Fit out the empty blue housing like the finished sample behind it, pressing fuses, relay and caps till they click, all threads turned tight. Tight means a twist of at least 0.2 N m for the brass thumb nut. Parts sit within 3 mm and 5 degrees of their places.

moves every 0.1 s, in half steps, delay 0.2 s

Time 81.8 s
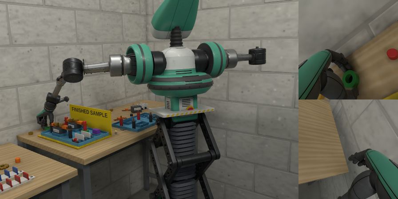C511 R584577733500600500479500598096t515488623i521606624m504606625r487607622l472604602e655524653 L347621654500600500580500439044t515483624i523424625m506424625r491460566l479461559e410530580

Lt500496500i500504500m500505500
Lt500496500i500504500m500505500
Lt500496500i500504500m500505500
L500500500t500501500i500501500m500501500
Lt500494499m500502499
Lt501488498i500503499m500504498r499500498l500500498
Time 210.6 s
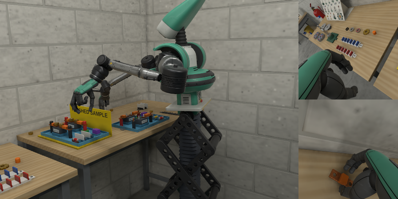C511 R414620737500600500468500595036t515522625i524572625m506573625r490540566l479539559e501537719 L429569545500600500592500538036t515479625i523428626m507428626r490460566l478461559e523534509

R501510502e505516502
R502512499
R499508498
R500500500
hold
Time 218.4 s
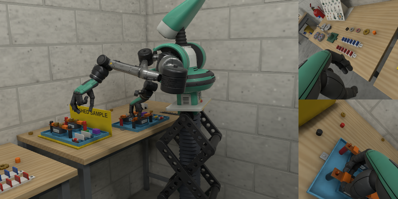C511 R480609648501600501421500562018t514531624i523564625m506564625r490543556l478542551e495524708 L429569545500600500592500538036t515479625i523428626m507428626r490460566l478461559e523535509

hold
R500500500
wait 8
Rt501510497i500495498m500495498
Rt499500500i500499500m500499500
Rt500499500i500501500m500501500
Rt500499500i500502500m500502500
Rt500498500i500502500m500502500
Rt500498500i500503500m500503500
Rt500491500i500508500m500508500r500498503l500499503
Rt501492500i500507500m500506500r500497504
Rm500504500r500498506l501498506
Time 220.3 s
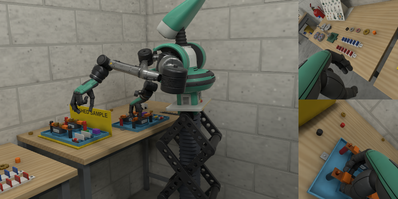C511 R480609648502600501421501562025t514527624i524568625m506568625r490543556l478542551e495524708 L429569545500600500592500538036t515479625i523428626m507428626r490460566l478461559e523535509

Rr500500504l500499503
Rr500500503l500500503
Rr500500502l500500502
Rr500500502
Rr500500502
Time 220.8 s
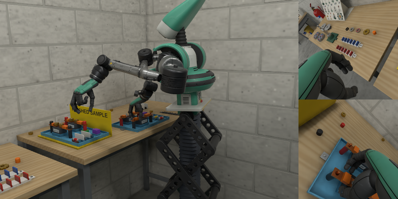C511 R480609648502600501421501562039t515520624i524574625m506573625r490540564l478540558e495524708 L429569545500600500592500538036t515479625i523428626m507428626r490460566l478461559e523535509

R500498500r500500502l500500501
R500492500
R500484500
R501480502l501499501
R501478502
R500478500
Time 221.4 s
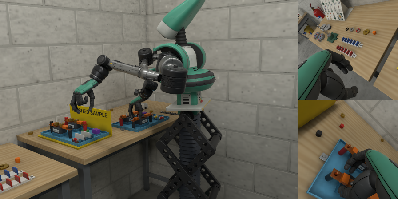C511 R480606648501600501421500562039t515520624i524574625m506573625r490540566l478540559e495523709 L429569545500600500592500538036t515479625i523428626m507428626r490460566l478461559e523535509

R500482500
hold
hold
hold
Rt500499500i500502501
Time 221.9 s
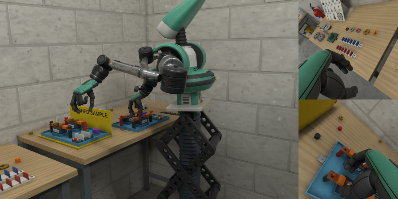C511 R480603648501600501421500562039t515520624i524574625m506573625r490540566l479539560e496521710 L429569545500600500592500538036t515479625i523428626m507428626r490460566l478461559e523535509

Rt500492501i499510502m500492496
Rt500481501i496521501m499478480
Rt500473499i494526498m500472461
Rt500476497i493521496m501481457
Ri495511497m501493472
hold
Rm500500496
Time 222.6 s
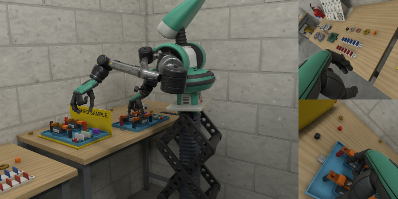C511 R480603648502600501421500562069t515490623i516605624m506544578r490540566l479539560e496521710 L429569545500600500592500538036t515479625i523428626m507428626r490460566l478461559e523535509

hold
Rm500500499
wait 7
R495488513t500512502i500489502
R486480529t500517502i500483502
R474482558t500517501i500484501
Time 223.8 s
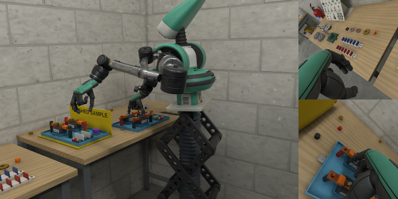C511 R479601650501600501421500562062t515494624i515599625m506544574r490540566l479539560e496520711 L429569545500600500592500538036t515479625i523428626m507428626r490460566l478461559e523535509

R463492582t500512500i500489500
R456498598t500512500i500489500
R455498601i500488500
R454498603501498502500i500490500
R454502603t500503500i500495500
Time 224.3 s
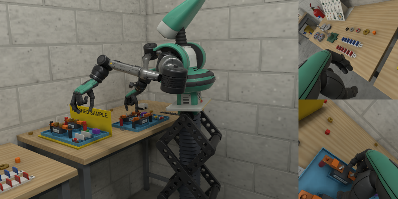C511 R470600670502600501421501562033t515513624i515579626m506544574r490540566l479539560e507514729 L429569545500600500592500538036t515479625i523428626m507428626r490460566l478461559e523535509

R454506603t500502500i500498500
R454508603t500503500i500499500
R454510603t500504500
R454510603t500504499i500494499
R454510603t500502500i500499500
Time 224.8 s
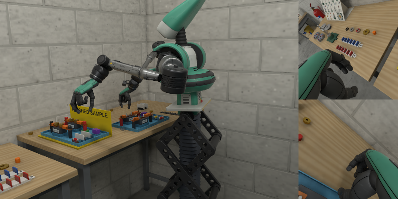C511 R456602700501600501421500561026t515518624i515574626m506544574r490540566l479539560e522513742 L429569545500600500592500538036t515479625i523428626m507428626r490460566l478461559e523535509

R454510603499500503500e535518522
R454512603e533526523
R456512603e521524515
R456512603
R453512602
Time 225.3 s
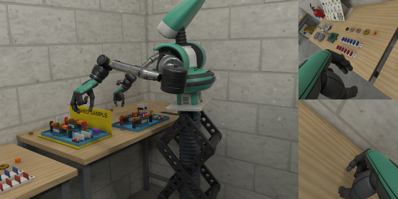C511 R444605727501600500421501561024t515520624i515573626m506544574r490540566l479539560e530517748 L429569545500600500592500538036t515479625i523428626m507428626r490460566l478461559e523534509

R453514602
R454520599e490534497
R457526591e487540495
R466532579501500502500
R472528559
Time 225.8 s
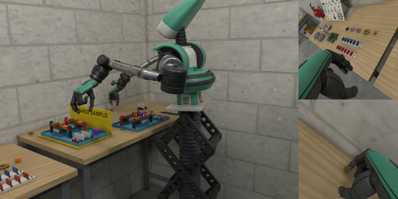C511 R433610750501600500421501561024t515520624i515573626m506544574r490540566l479539560e529524748 L429569545500600500592500538036t515479625i523428626m507428626r490460566l478461559e523535509

R479522539
R488510518
R497502503
hold
hold
